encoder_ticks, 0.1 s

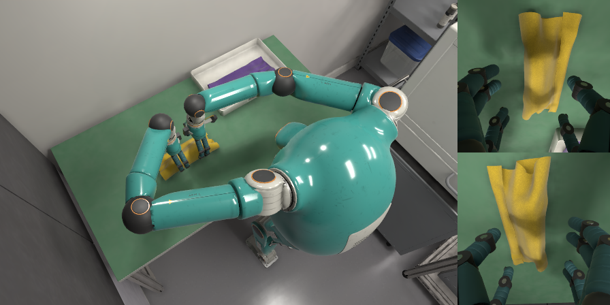R joints 103 -10 -68 51 84 -87 -99, 376 256 92, 0 7 -100, -100 2 0, 91, tips 0 -55 145, 12 54 147, -12 54 147. L joints 69 93 -65 119 -82 75 42, 373 340 92, 0 -9 -100, 100 -1 0, 92, tips 0 55 145, 12 -54 146, -12 -53 146. Torso joints 480. Base. Camera -165 515 1201, 36 -27 -89, -57 -82 2
3220,1934,1274,2624,3002,1058,924,91,0,-55,145,12,54,147,-12,54,147,2831,3104,1311,3403,1117,2904,2521,92,0,55,145,12,-54,146,-12,-53,146,480,0,0,2048

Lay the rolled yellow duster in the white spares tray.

3206,1929,1266,2623,2991,1071,924,92,0,-55,145,12,54,147,-12,54,147,2817,3098,1304,3403,1101,2889,2522,92,0,55,145,12,-54,146,-12,-54,146,480,0,0,2048
